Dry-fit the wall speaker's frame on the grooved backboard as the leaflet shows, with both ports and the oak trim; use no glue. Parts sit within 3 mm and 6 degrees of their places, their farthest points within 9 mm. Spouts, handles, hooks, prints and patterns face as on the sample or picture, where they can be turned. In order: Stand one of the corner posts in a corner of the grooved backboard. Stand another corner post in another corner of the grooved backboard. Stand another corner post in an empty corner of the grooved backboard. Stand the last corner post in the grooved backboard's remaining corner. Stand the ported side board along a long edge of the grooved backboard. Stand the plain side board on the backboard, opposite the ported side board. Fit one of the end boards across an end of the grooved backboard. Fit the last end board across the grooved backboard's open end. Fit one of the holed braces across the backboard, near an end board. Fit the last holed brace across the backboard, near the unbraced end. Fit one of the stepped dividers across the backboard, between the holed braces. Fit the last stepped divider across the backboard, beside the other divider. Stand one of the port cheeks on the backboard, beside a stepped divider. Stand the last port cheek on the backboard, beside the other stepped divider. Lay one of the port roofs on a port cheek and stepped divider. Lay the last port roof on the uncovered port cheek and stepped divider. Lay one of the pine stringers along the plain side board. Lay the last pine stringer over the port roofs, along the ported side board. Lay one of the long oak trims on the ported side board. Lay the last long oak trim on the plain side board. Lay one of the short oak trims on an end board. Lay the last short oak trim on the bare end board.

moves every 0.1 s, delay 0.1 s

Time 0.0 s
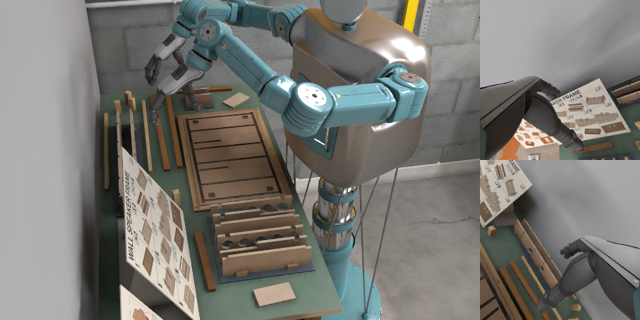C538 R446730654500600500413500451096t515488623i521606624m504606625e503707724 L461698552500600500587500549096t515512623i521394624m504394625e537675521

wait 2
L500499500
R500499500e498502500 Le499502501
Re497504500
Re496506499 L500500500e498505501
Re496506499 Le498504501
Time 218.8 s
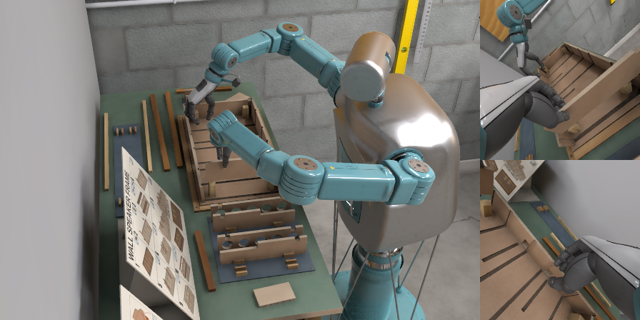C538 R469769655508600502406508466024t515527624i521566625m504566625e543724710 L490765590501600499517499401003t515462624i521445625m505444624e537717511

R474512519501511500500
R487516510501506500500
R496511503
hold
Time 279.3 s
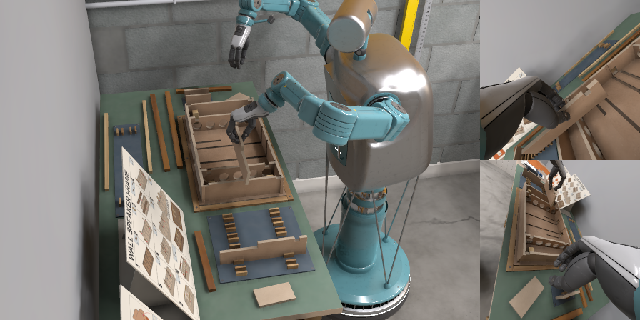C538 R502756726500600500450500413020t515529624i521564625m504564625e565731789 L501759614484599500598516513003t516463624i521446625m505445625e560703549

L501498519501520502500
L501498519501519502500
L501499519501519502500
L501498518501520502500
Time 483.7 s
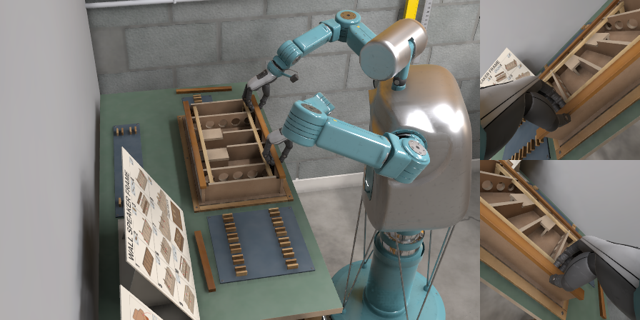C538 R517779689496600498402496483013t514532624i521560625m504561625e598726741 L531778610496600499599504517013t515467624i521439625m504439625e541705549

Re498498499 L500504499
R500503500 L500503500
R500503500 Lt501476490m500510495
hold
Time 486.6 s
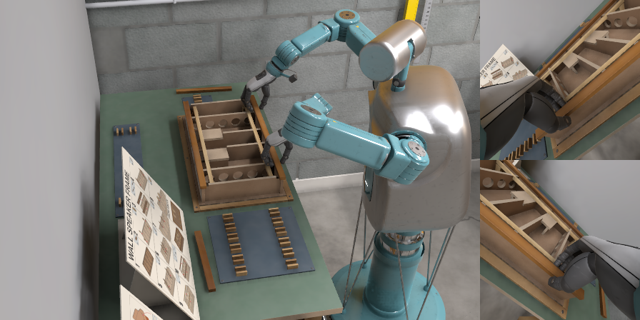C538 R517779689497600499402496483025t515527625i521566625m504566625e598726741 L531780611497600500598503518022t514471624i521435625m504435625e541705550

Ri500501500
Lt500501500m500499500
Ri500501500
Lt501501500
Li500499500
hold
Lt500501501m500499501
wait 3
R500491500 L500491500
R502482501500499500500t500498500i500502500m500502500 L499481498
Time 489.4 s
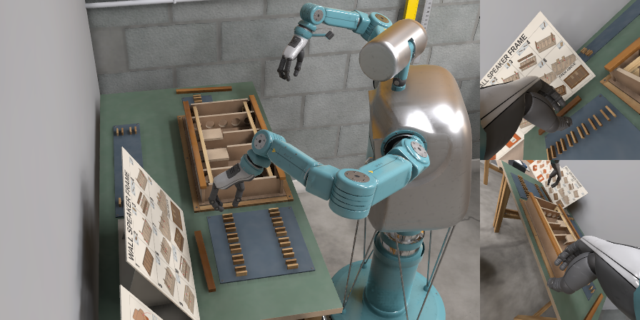C538 R548756704499600500426499432029t515525625i521569625m504569625e627731747 L490769543499600500598501521025t515473625i521434625m504433626e565716494

L473516455
L476527461
L483538472499499500500
L489544482e494511502
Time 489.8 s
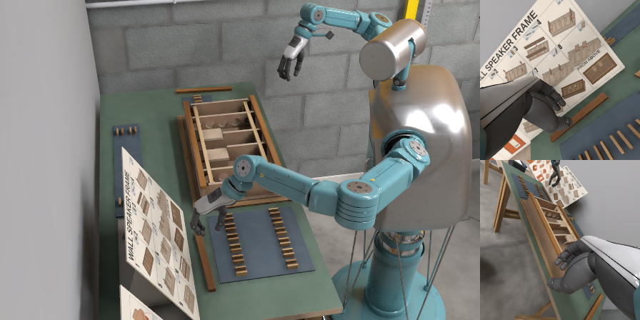C538 R548756704499600500426499432029t515525625i521569625m504569625e627731747 L480775527500600500598500522025t515473625i521434625m504433626e566720492

L495539492
L498528497
L500515500
hold
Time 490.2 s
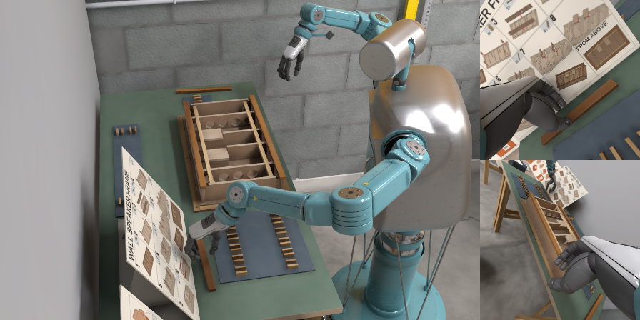C538 R548756704499600500426500432029t515525625i521569625m504569625e627731747 L477791522500600500597500522025t515473625i521434625m504433626e563725493

L500500501
hold
L500500500
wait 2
L500506500
L500512500
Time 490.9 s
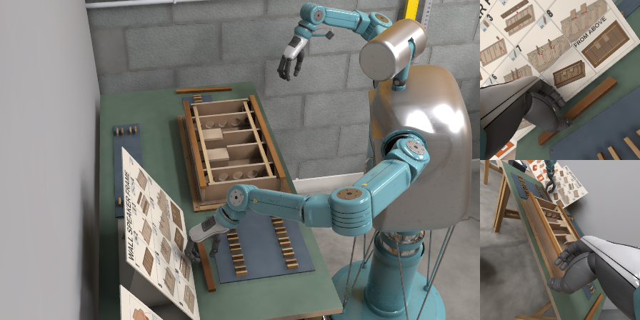C538 R548756704499600500426500432029t515525625i521569625m504569625e627731747 L477792522500600500597500522025t515473625i521434625m504433626e563725493

L500515500
L500513500
L500508500
hold
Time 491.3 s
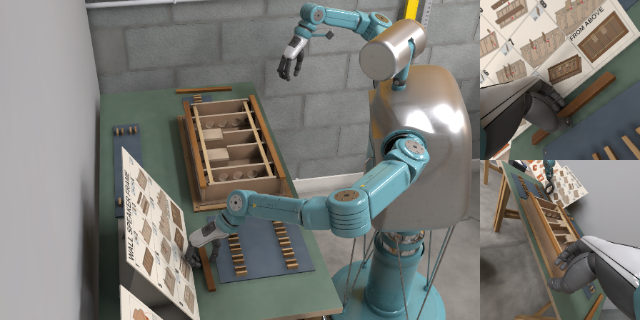C538 R548756704499600500426500432029t515525625i521569625m504569625e627731747 L477797522500600500597500522025t515473625i521434625m504433626e563727493

Lt501499500
Lt501496500i500501501m500504500
Lt501493500i500503501m500506500
Li500505500m500506499
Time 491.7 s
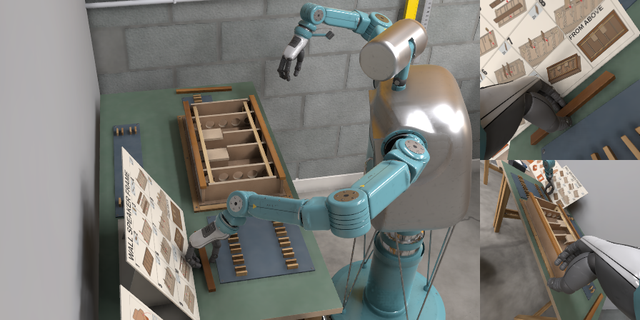C538 R548756704499600500426499432029t515525625i521569625m504569625e627731747 L478797522500600500597500522021t514472625i521435626m504436626e562727493

Lt501493499i500507499m500505499
Lt501489497i500507498
Lt502479493i500511496m501506498
Lt503473489i499515494m501508496
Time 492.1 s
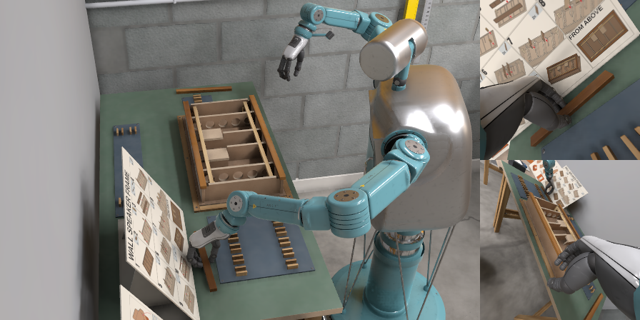C538 R548756704499600500426499432029t515525625i521569625m504569625e627731747 L478797523500600500597500522015t515469625i521439625m504439625e562727493

Lt503475490i499514494
L500502500t502476491i499514495m500509496
hold
Lt503475491i500515495
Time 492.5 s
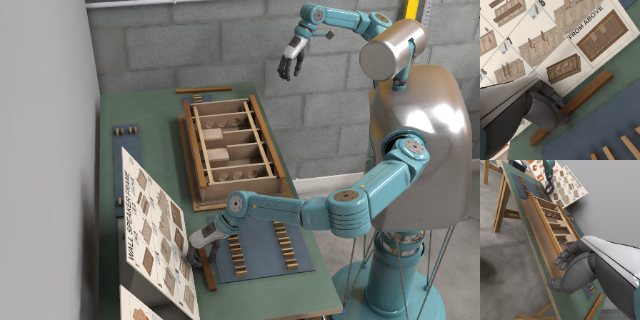C538 R548756704499600500426499432029t515525625i521569625m504569625e627731747 L477797523500600500597500522013t515468624i521439625m504439625e562727493

hold
L500497500500501500500t502477492i499514495
L501489502t502478492m501508497
L503483507501505501500t502480493i499513495
L506483515501512502500m501507497
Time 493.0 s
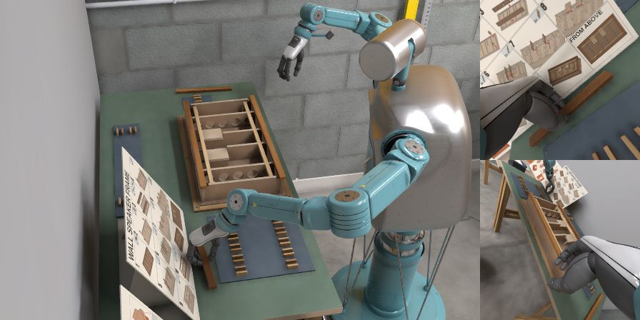C538 R548756704499600500426500432029t515525625i521569625m504569625e627731747 L478793524500600500598500519013t515468624i520439625m504439625e564726493

R499500496500499500500 L508486521501516503500t502481494i500512496
R497500487501497500500 L509488524501518503500e509496494
R494501475502494499500 L510489525501519503500e508495495
R491501462502491499500 L510489525501519503500i500511496
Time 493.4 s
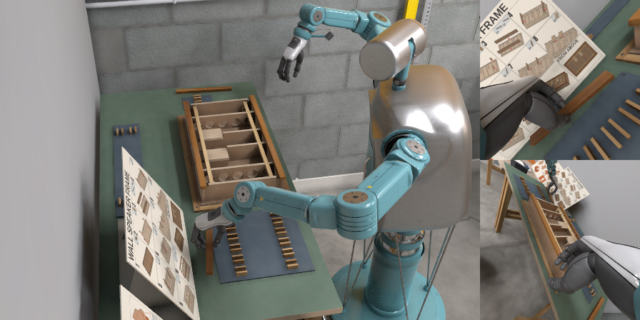C538 R547756699500600501429501429029t515525625i521569625m504569625e624729747 L482788533495600502600505494014t515468625i521439625m504439625e567725490

R489501452503488500500 L510489525501519503500t501481494
R488501448503487500500e459480491 L509489525501519503500t501482494
R488501447503487500500e457476487 L509488525501518503500
R488501447502487500500 L510489525501518502500
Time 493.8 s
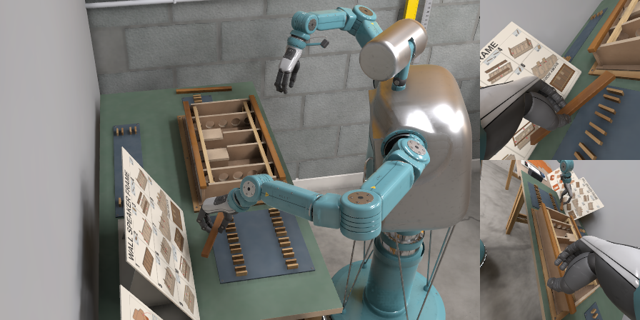C538 R542757679500600506443505418029t515525625i521569625m504569625e607721743 L485783544492600505594509468014t515468625i522440625m504439625e568725489

R488501447502487500500 L510489525502519502500
R488501447502486500500 L510489525502519503500
R488500447503486500500 L510488525501519503500e499496501
R489501447503487500500 L510489525501519503500e495494504
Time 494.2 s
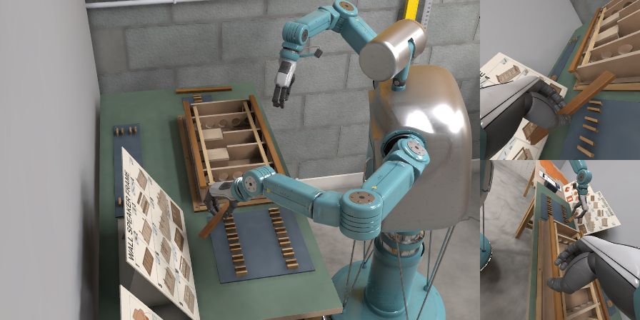C538 R537757657499600510460509409029t515525625i521569625m504569625e587713732 L490779554490599509582513444014t515468625i522440625m504439625e568724490

R489501447502487501500 L509488526501519503500
R488501447502487500500e461489459 L509489526501519503500
R487501447503487500500e464490456 L510489525501519503500
R488501447503487500500e466495453 L510489525502519502500
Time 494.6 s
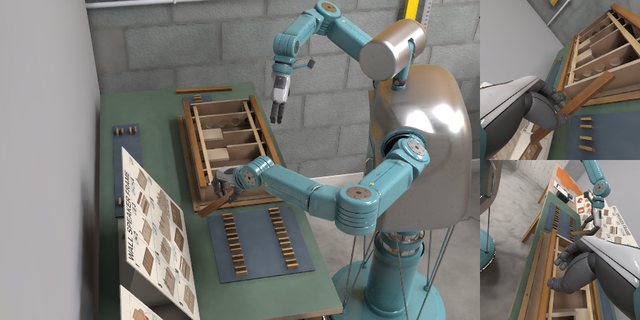C538 R533757638497599513476512404029t515525625i521569625m504569625e574709720 L493774564488599512566517427014t515468625i522440625m504439625e566723491

R489501447502487500500e469497449 L510489525502519502500
R488501447502487500500 L509489526501518503500
R488501447503487501500 L510489526501518503500
R488501447503487501500 L510489525501519503500
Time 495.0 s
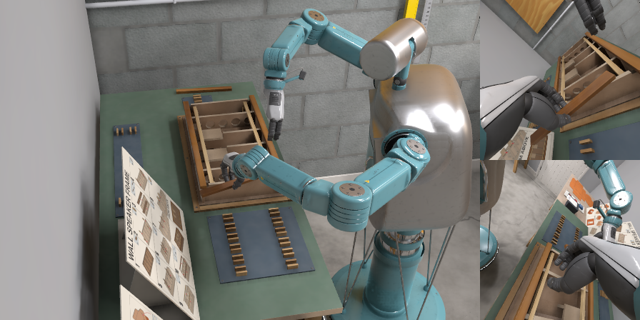C538 R527758613494598517497517402029t515525625i521569625m504569625e558708693 L497769576489598518541521411014t515468625i522440625m504439625e561723495

R489501448502487500500 L510489525501519503500
R490502450502487500500e491507441 L510489525501518503500
R492506461502490501500e496506452 L508496520501514502500
R494512477501494501500e498509473 L505508512501509501500
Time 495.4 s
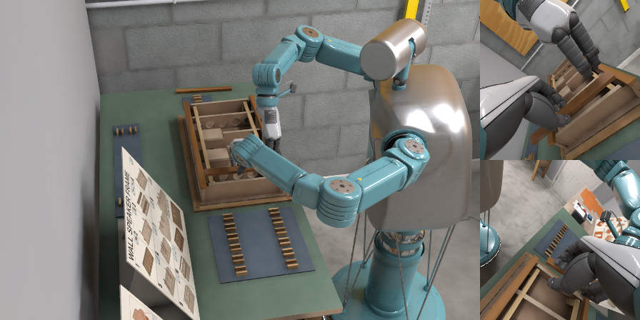C538 R523758595492598519513520403029t515525625i521569625m504569625e554711674 L501765585489597521519523404014t515468625i522440625m504439625e557723499

R497513491e497508488 L502512505
R499508498
L500502500500500500500t503482494
hold
